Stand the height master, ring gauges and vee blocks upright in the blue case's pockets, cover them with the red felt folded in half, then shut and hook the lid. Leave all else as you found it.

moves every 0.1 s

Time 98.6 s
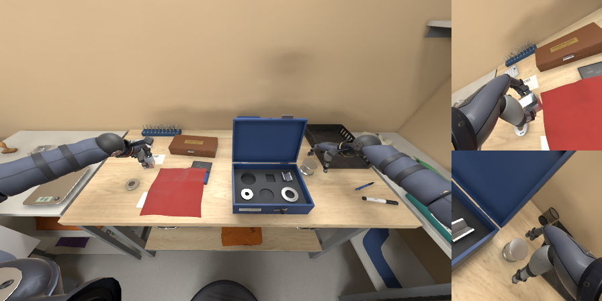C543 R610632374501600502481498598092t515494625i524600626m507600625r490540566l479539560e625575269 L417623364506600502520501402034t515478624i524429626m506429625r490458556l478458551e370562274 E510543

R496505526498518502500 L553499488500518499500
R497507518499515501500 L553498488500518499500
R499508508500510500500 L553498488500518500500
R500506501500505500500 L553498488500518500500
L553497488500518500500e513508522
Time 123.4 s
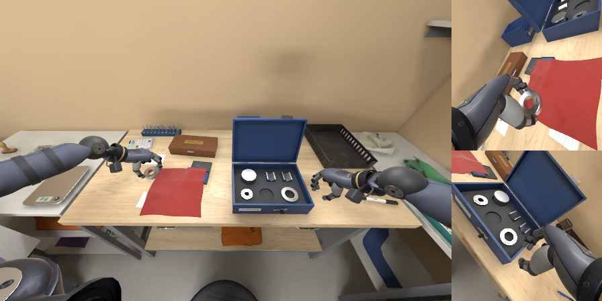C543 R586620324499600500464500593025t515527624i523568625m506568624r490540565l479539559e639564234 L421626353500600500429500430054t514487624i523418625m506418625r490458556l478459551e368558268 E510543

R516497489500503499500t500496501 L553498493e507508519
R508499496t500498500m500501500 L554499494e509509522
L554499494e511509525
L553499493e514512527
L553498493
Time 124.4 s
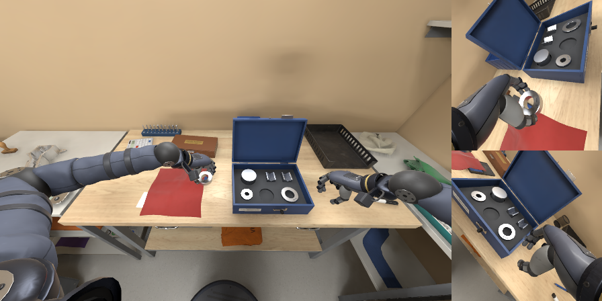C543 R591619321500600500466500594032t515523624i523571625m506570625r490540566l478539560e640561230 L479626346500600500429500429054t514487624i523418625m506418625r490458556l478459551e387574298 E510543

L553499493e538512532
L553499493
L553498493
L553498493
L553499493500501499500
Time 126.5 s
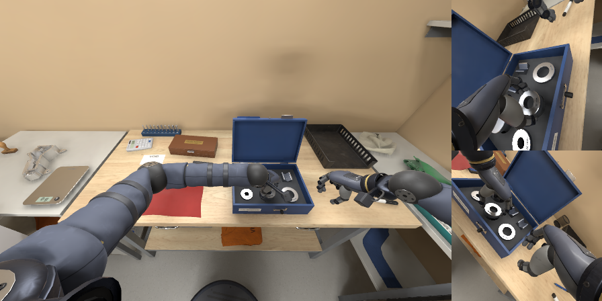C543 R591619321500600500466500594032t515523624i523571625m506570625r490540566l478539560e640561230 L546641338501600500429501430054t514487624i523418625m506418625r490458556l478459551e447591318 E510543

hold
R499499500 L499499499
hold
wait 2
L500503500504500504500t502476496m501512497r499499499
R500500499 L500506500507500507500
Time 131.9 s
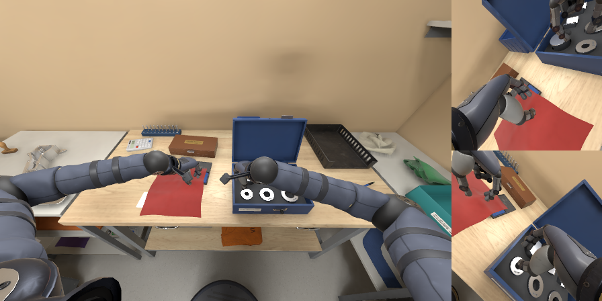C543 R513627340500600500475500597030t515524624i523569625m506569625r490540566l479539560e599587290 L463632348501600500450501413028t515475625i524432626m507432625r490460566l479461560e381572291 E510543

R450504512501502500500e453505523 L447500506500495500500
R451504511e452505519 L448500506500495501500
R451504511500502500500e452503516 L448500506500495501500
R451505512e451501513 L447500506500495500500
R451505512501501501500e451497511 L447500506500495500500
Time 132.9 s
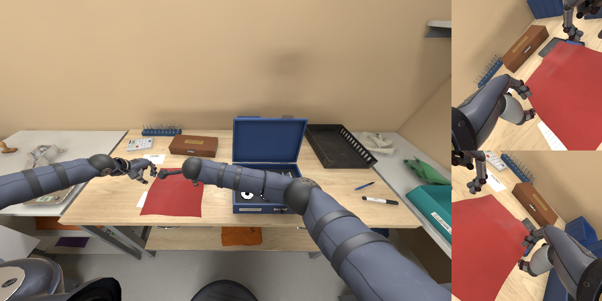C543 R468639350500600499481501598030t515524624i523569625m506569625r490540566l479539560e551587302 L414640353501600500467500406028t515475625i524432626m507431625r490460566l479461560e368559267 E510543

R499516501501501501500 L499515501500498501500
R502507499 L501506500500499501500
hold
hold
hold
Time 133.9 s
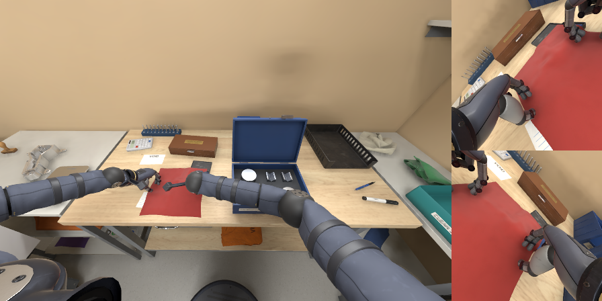C543 R467655350500600501481499598029t515524624i523569625m506567624r490540566l479539560e548595297 L415656354500600500467500405028t514475624i524432626m507431625r490460567l479461560e370565273 E510543

Rm500502501
Rm500503501
hold
Rt500502500i500498500m500498500 Lt501498500i500503500m500502500
Rt500504500i500496500m500496500 Lt501495500i500505500m500505500
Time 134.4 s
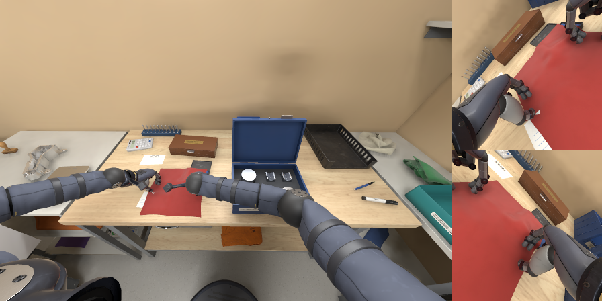C543 R467656350500600500481500598029t515524624i523568625m506568625r490540566l479539560e548595298 L414656354500600500467500405025t514474624i524434626m507433625r490460567l479461560e370566274 E510543

Li500506500
Rt500504500i500496500m500496500 Lt501495500i500506500m500505500
R501502502t500504500i500496500m500496500 Lt500495500i500506500m500505500
Rt500504500i500496500m500496500 Li500506500m500505500
Rt500504500i500496500m500496500 Lt500495500i500506500m500505500
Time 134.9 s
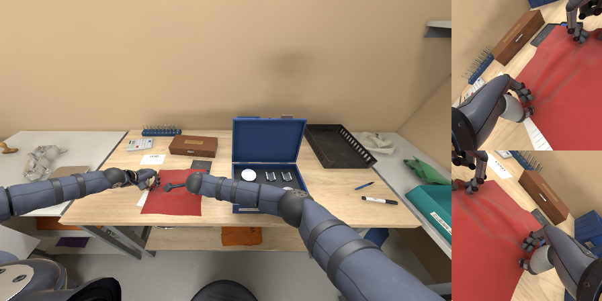C543 R467656350500600500481500598018t515528624i524562625m506561625r490540566l479539560e548595298 L414656354500600500467500405011t514468625i524443626m507441625r490460567l479461560e370566273 E510543

Rt500504500i500496500m500496500 Lt501495500i500507500m500505500
Rt500505500i500495500m500496500 Lt501494500i500507499m500505500
R501502501t500505500i500495500m500496500 Lt500494500i499508498m500505500
Rt500505500i500495500m500496500 L499504500t500494500m500505500
Rt500506500i500494500m500496500 Lt500493499m500505500
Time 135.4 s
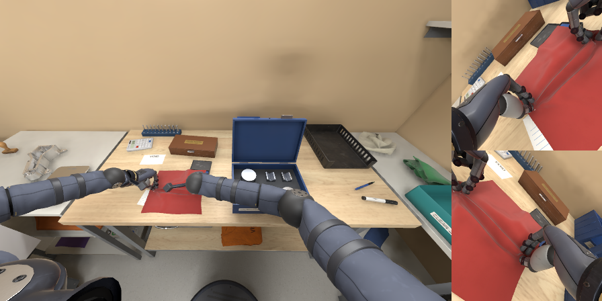C543 R467656350500600500481500598006t515534625i524556626m506555625r490540566l479539560e548595298 L414656354500600501467501405000t514463625i524451625m507448626r490460567l479461560e370566274 E510543

Rt500506500i500494500m500495500 L499503501t501498499m500506499
Rt500506500i500493499m500495500 Lt501487496i498504498m499505497r500500499l500500499
Rt500507499i500493498m500495500 Lt502477492i497509497m498509495r500500497l500500498
Rt501504499i499496499 Lt504469487i496513495m498512493l501500497
Rt501513496i498494498m499495497r500500499l500500499 L499504500t504470487m499513492r500500497
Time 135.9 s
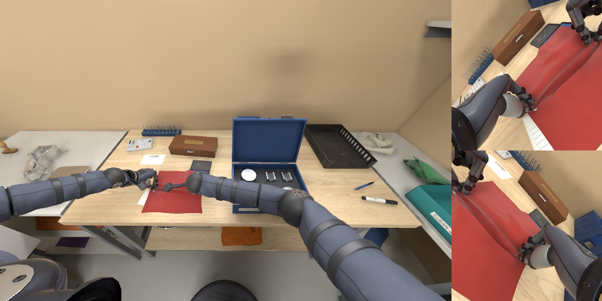C543 R467656350500600500481500598000t515536625i525550626m506550626r490540566l479539560e548595298 L415656354500600501467501405000t515461625i525454624m506449626r490460564l479461557e370566274 E510543

Rt502523491i496490496m499491494r500500497l500500497 Lt504470487r500500497l501499497
Rt503531487i495486494m499488492 Lr500500497
Rr500500497l501500497 L498503500i497505498m500514493r500500497l500500498
Rt504528488r500500497 Lr500500497l500500498
Rr500500497l500500498 Ll500500498
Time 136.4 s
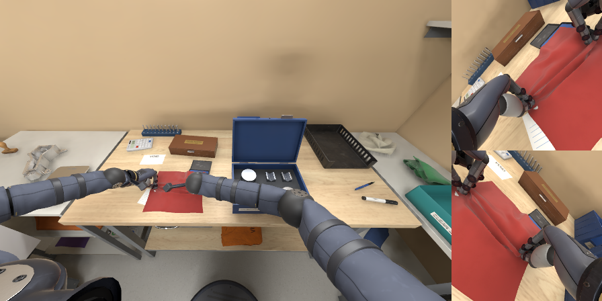C543 R467656350499600500481500598000t514542624i524549625m502550625r490540561l479539555e548595298 L415656354500600501467501406000t514457624i524456623m505448626r490460559l479460553e370566273 E510543

Rm503489494r500500497l500500498 Lr500499497l500499498
Rr500500497l500500498
R502502501r500501497l500501498 Ll500499499
R501489501m500487493l500501498 L498490500r500499499l500499499
R501469501 L499469500
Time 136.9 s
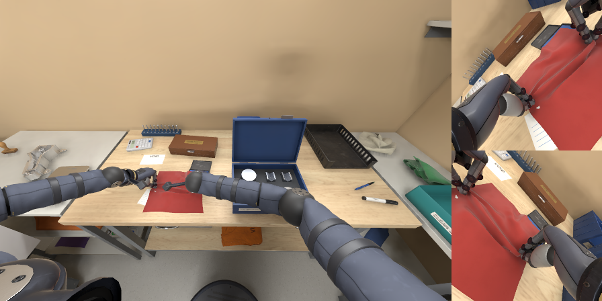C543 R467652349500600500481500598000t515542624i525549625m505550625r490541557l479540552e548594298 L415653353500600500467500405000t515454623i525455624m505448626r490459557l478459551e370565272 E510543

R500453501r500501499l500501499 L500452501r500499499l500499499
R501448500e505476512 L500448499t503479490r499499499
R504449498r499501499l500501499e507475512 L504449497r499498499
R510452497r499501499e513470513 L510451497i495509496
R522461495r500502499e525470512 L522460494
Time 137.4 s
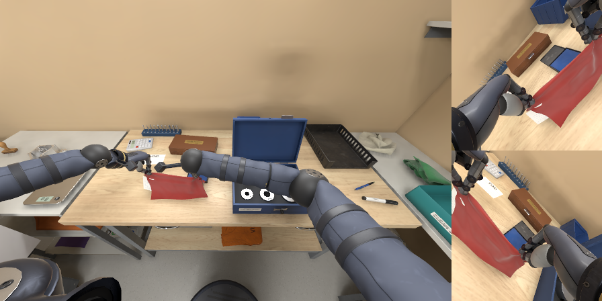C543 R469628349500600500481500598000t514542624i524549625m504549625r490542556l478542551e553582304 L417628353500600501468501405000t514453623i524455624m505449626r490457556l478458551e367557266 E510543

R535473491499499499500 L536473490499499500500
R545484487r500501500 L545483487i496510495
R549489486500499500500 L548489485500499500500
R549492487500499500500e550498491 L548492484500499500500
R548493486499499500500e548498488 L548493484i498511495
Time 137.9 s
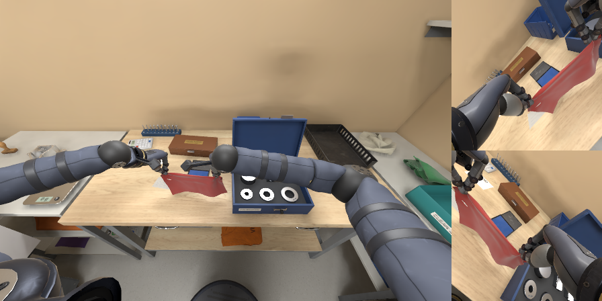C543 R494618342500600501479499598000t514542624i524549625m504549625r490543556l478542551e577577303 L442618345500600500469500405000t513453623i521454624m505449626r490457556l478458550e369560272 E510543

R547492486499499500500e546502484 L547493485500499500500
R547493486 L547493485
R548493487500499500500 L548493485e524515538
R548493486 L549493485500499500500e529515541
R548493486499499499500 L549493484e534516542
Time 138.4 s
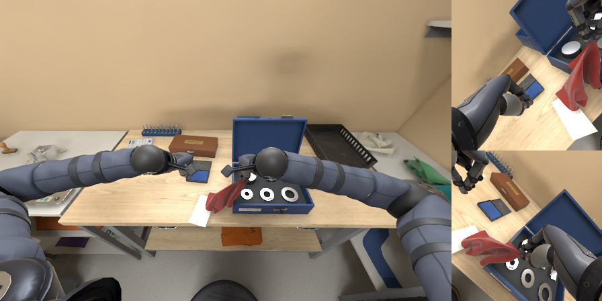C543 R518614335500600501478499598000t514542624i524549625m504549625r490543556l478542551e602576292 L466615338500600500471501404000t511452623i520454624m505449627r490457556l478458550e380568291 E510543

R548492486499499499500 L548493484t505493498i502502499m501507496l500500501e539516541
R547492486499498500500 L548493485499499501500r500501502l501501502e545515542
R547493486 L548493485r500501503l501501502e551512540
R548493486 L548493484500499500500t503494498i500502499m500507496r500500501l501500500e553509535
R548492486500499500500 L548492484t502500499i501500500m500504497r500499498l500499498
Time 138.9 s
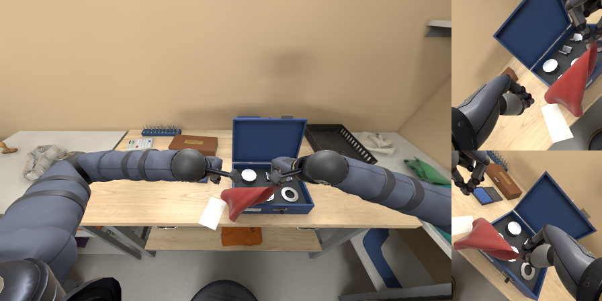C543 R547609327500600500476500597000t514542624i524549625m504549625r490543556l478542551e624571272 L495610328500600500473500404000t514452623i523452625m506447627r490457558l478459552e405575313 E510543

R548492486 L548493484t502504500i502497501m500502498r500500499l501500500
R548493486 L547493485500499500500i501498501m499502499r500501503l501501503
R547492486500499500500 L547492485t501502500m499503499r500502504e558490519
R547492487 L548492484500499500500e557473518
R535494490 L535495488t501501500m500502499e541473512
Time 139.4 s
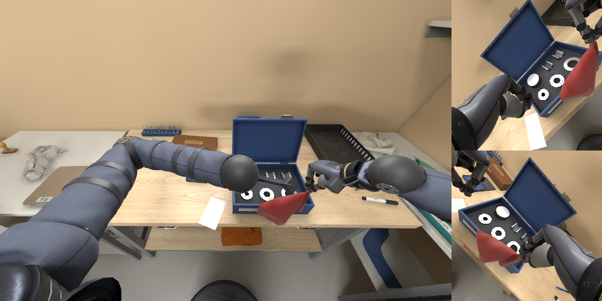C543 R572605320500600500474500597000t514542624i524549625m504549625r490543556l478542551e638563244 L520606320500600500474500403000t514454622i525450626m505448626r490459560l479459554e437572325 E510543

R516497495 L515498495
hold
R496500502 Lm500501499
Li501500500
hold
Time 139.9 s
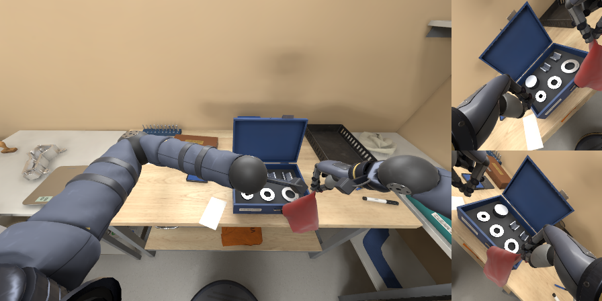C543 R575605319500600500474500597000t514542624i524549625m504549625r490543556l478542551e640561239 L522606320500600500474500403000t514455622i525450626m505448626r490459560l479459554e442569326 E510543

Lt501501500
R502501499 L502499499
R501501500
L499500500
hold
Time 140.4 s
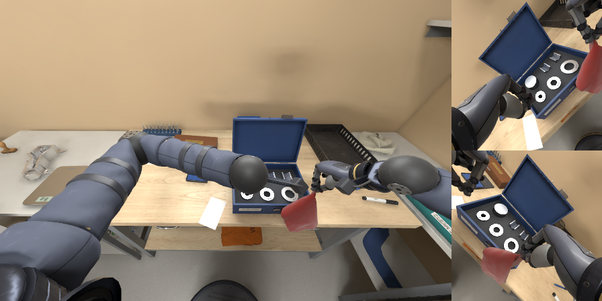C543 R575605319500600500474500597000t514542624i524549625m504549625r490543556l478542551e639561239 L522606320500600500474500403000t515455622i526450626m505448626r490459560l479459554e442569326 E510543

Li499500500
hold
hold
hold
hold
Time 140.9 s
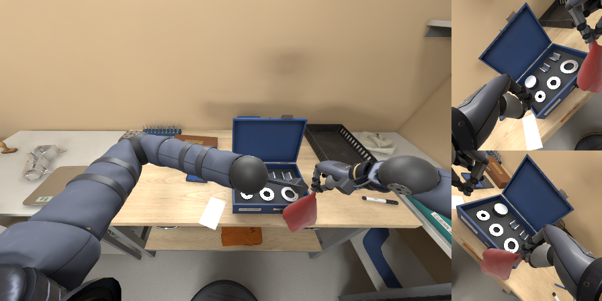C543 R575605319500600500474500597000t514542624i524549625m504549625r490543556l478542551e639561239 L522606320500600500474500403000t515455622i525450626m505448626r490459560l479459554e441569326 E510543

hold
hold
hold
hold
hold
hold
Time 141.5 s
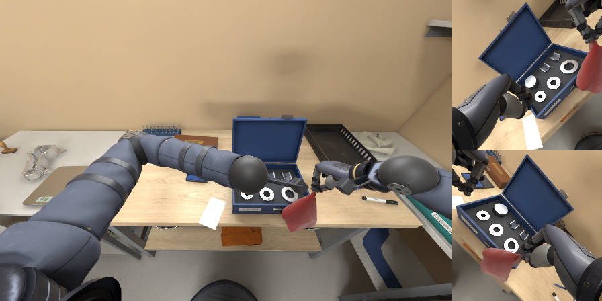C543 R575605319500600500474500597000t514542624i524549625m504549625r490543556l478542551e639561239 L522606320500600500474500403000t515455622i525450626m505448626r490459560l479459554e441569326 E510543

hold
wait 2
Lm500502499
R500498500 L500500500
R499486499 L500501503499499494500t500508502i502493502m500495501r500500501l501501501
R499469499 L499502507497498486500t500526503i503477503m500476502r500500502l500500502
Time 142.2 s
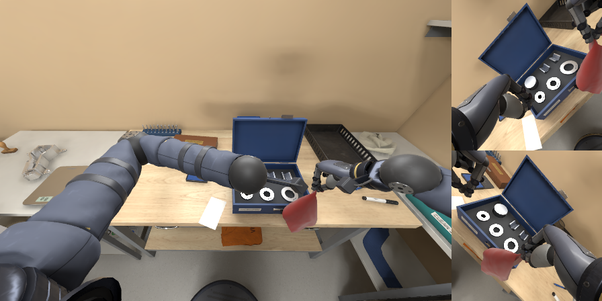C543 R575604319500600500474500597000t514542624i524549625m504549625r490543556l478542551e639561239 L523606320501600500474500403000t515455622i525450626m505449626r490459560l479459554e440570326 E510543

R498460499 L497503509497498482500t500539502i501467502m501465502r500502503l500500502
R498459499 L497504509497498481500t500533500i501470499m501469499r500502503l500500502
R498460501e499487510 L498504509496497481500i499480498r500500502
R499462503 L500504509496497482500t500507499i498490497r500500502l500500502
R500467507 L500504509497497482500i497495498m500498499r500499502e470514485
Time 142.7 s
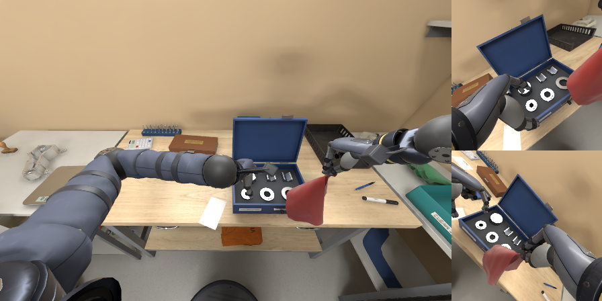C543 R574581319500600501474500597000t514542624i524549625m504549625r490543556l478542551e639555244 L523608325537593494480502402071t515497624i526412627m506410626r490460565l479460558e423580320 E510543

R500471512 L500504509497497481500l500501501
R499477517 L499505509497498481500i499499499l500501501
R498482520 L498505509497498481500t500499500m500501499
R498485521 L499505509497497481500m500501500
R499488520 L500506509496497482500
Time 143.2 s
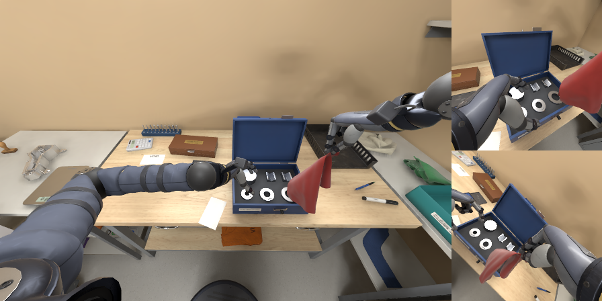C543 R574569328500600500474500597000t514542624i524549625m504549625r490543556l478542551e635552255 L524610330567574492485502401072t515497624i524410626m506410625r490460566l478461559e409589309 E510543

R499490518 L500505509497497482500
R500492516 L500505509497497481500
R500495514 L500506509497498481500
R499498512 L500506508497498482500
R499499507 L500504506498498488500e497513486
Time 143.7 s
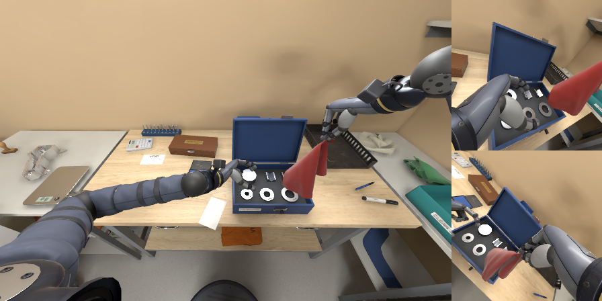C543 R573566337500600500474500597000t514542624i524549625m504549625r490543556l478542551e632551262 L525612335588547491490500401072t515497624i524410626m506410626r490460566l478461559e402600297 E510543

L500501502499499495500
hold
hold
hold
R500500500 L500500500
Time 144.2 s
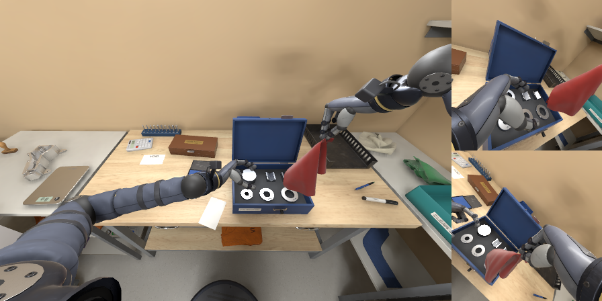C543 R573566338500600500474500597000t514542624i524549625m504549625r490543556l478542551e632551263 L525612335590543491491500400072t515497624i524410626m506410626r490460566l478461559e402601296 E510543

hold
R499499501 L499500501
hold
L499500500
hold
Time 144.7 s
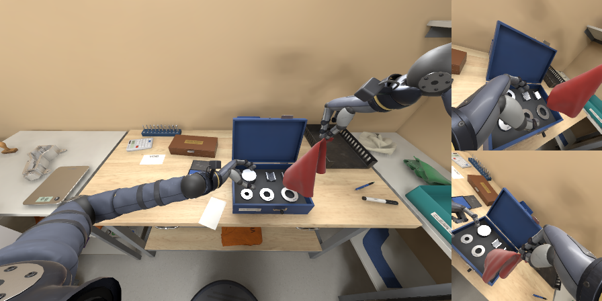C543 R573565338500600500474500597000t514542624i524549625m504549625r490543556l478542551e632551263 L525612336590543491491500400072t515497624i524410626m506410626r490460566l478461559e402601296 E510543

hold
hold
hold
hold
hold
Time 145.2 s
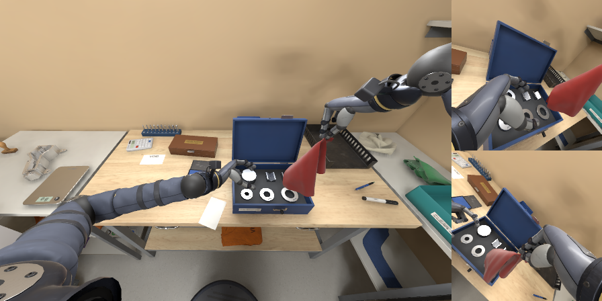C543 R573565338500600500474500597000t514542624i524549625m504549625r490543556l478542551e632551263 L525612336590543491491500400072t515497624i524410626m506410626r490460566l478461559e402601296 E510543

hold
hold
hold
hold
hold
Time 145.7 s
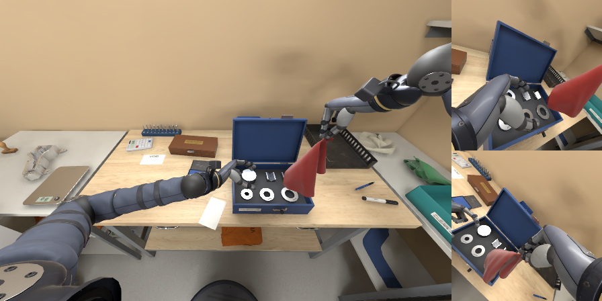C543 R573565338500600500474500597000t514542624i524549625m504549625r490543556l478542551e632551263 L525612336590543491491500400072t515497624i524410626m506410626r490460566l478461559e402601296 E510543

hold
hold
hold
R500500501500507500500 L501500500500498500500
R500500501500515500500 L502500500500497499500
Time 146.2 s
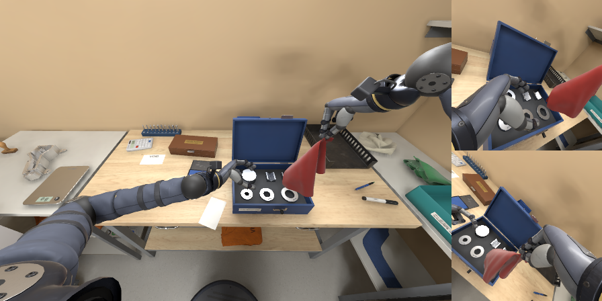C543 R573566338500600500481500598000t514542624i524549625m504549625r490543556l478542551e631551263 L525612336590542493492500400072t515497624i524410626m506410626r490460566l478461559e402601296 E510543

R500500501500519500500 L503499500500497499500
R500500502500519500500 L503499501500497499500
R499500502500518499500 L503499500500497499500
R500500502500518499500 L503500500500497500500
R500499501500519500500 L503499501500497500500
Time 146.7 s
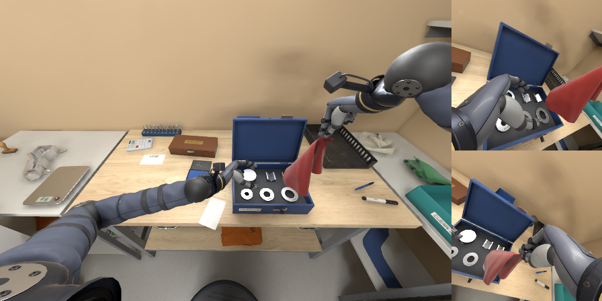C543 R573566339500600500517500599000t515542624i524549625m504549625r490543556l478542551e629548268 L527612336591541498498500400072t515497624i524410626m506410626r490460566l478461559e405605294 E510543

R500499501500519500500 L503499501500497499500
R500500502500518500500e491492512 L503499500500497499500
R500500502499518500500 L503500500500497500500
R500500501500519500500e490490512 L503500500500497500500
R500500502500519499500e492485509 L503499501500497499500
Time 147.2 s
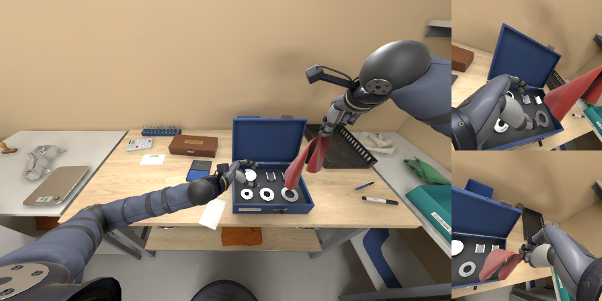C543 R573566340500600500550500586000t515543624i524549625m504548625r490543556l478542551e624545274 L529611336591540503503500400072t515497624i524410626m506410626r490460566l478461559e408609293 E510543

R500500502500518499500e491478507 L503499500500497499500
R499500501500518500500e490476506 L502500500500497499500
R500500501500519500500e489477506 L502500500500497499500
R500499502500519500500e488475505 L503499501500497500500
R500499502500518500500e487475505 L503499500500497500500
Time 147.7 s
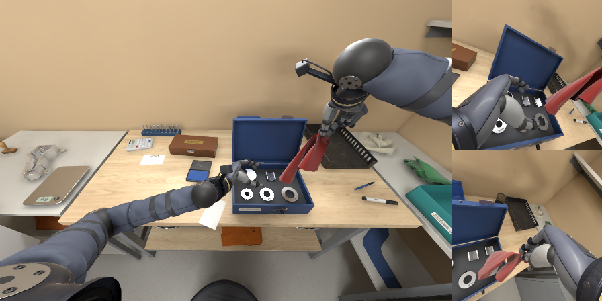C543 R573566341500600500575500566000t515543624i524549625m504548625r490543556l478542551e619532278 L530611337592539508508500400072t515497624i524410626m506410626r490460566l478461559e412612292 E510543

R500500502500518500500e486476505 L503500500500497499500
R500500502500518500500e484476505 L503500500500498499500
R500499501500518500500e483476504 L503499500500497500500
R500499501500519500500e482477504 L503499501500497500500
R500500502500519500500e481478505 L503500500500497499500
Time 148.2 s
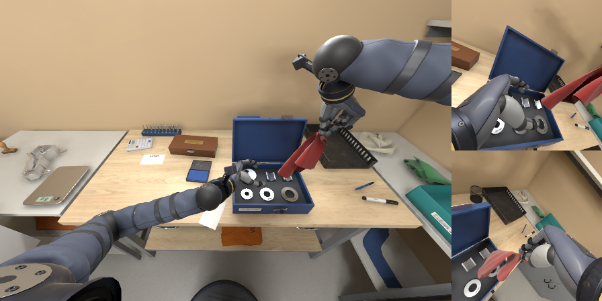C543 R573565342500600500594500533000t515543624i524549625m504548625r490543556l478542551e611519280 L532611338591538513514500401072t515497624i524410626m506410626r490460566l478461559e415615291 E510543

R500500502500518500500e479478505 L503500500500497499500
R500499502499517500500e480480504 L503500500500497499500
R500499501500511500500
hold
hold
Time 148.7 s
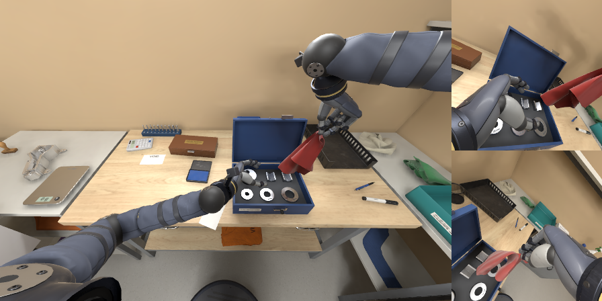C543 R573566343500600500599500513000t515542624i524549625m504548625r490543556l478542551e604512281 L533611338591537516517499402072t515497624i524410626m506410626r490460566l478461559e418617290 E510543

hold
hold
hold
hold
hold
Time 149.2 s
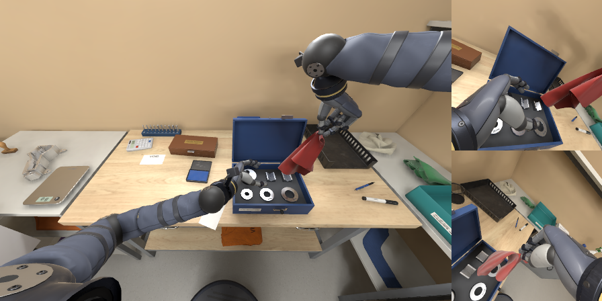C543 R573566343500600500599500514000t515542624i524549625m504548625r490543556l478542551e604512281 L533611338591537516517499402072t515497624i524410626m506410626r490460566l478461559e418617290 E510543

hold
hold
hold
hold
hold
